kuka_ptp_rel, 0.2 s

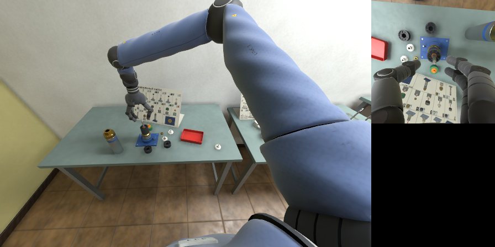R joints 113 9 -115 88 -70 24 91, 807 73 218, -1 -1 -100, 23 97 -1, 59, tips 0 -42 176, 15 40 178, -15 40 178. Torso joints 643. Base. Head -16 41. Camera 138 -25 706, 72 -21 -66, -28 -96 0

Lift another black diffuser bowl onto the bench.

PTP_REL {A1 -2.38, A2 -0.27, A3 -0.87, A4 -0.03, A5 1.47, A6 -2.30, A7 0.46}
